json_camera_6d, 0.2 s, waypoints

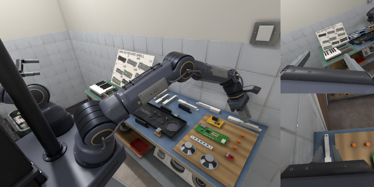R 516 118 695, 50 85 14, -69 49 -53, 30. L -638 -163 889, 86 -14 49, 43 72 -55, 110. Base. Camera 546, -10 -86 -51
{"right": {"position": [0.516, 0.118, 0.695], "rotation": [0.525, -0.170, -0.834, -0.688, 0.492, -0.534], "gripper": 0.030}, "left": {"position": [-0.638, -0.163, 0.889], "rotation": [0.278, -0.683, -0.676, 0.430, 0.717, -0.548], "gripper": 0.110}, "base": [0.000, 0.000, 0.000]}

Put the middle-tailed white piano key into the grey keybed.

{"right": {"position": [0.519, 0.124, 0.697], "rotation": [0.526, -0.169, -0.834, -0.688, 0.491, -0.534], "gripper": 0.030}, "left": {"position": [-0.638, -0.163, 0.889], "rotation": [0.277, -0.682, -0.676, 0.430, 0.718, -0.548], "gripper": 0.110}, "base": [0.000, 0.000, 0.000]}
